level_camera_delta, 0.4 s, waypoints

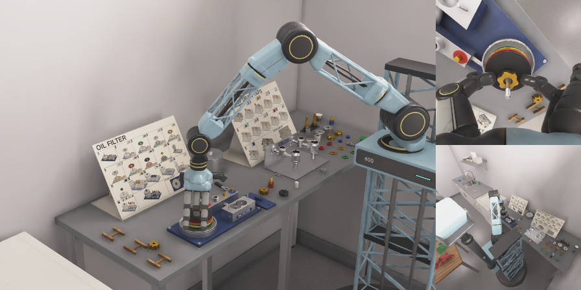R -61 1126 1914, -1 100 0, -6 0 -100, 47, tips 0 -36 158, 30 124 157, 0 34 161, -30 125 157. Base. Camera 1209, 0 41 91, 100 -1 0

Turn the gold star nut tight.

R508500512499500500501t500500500i500500500m500501500r500499501 B500500500
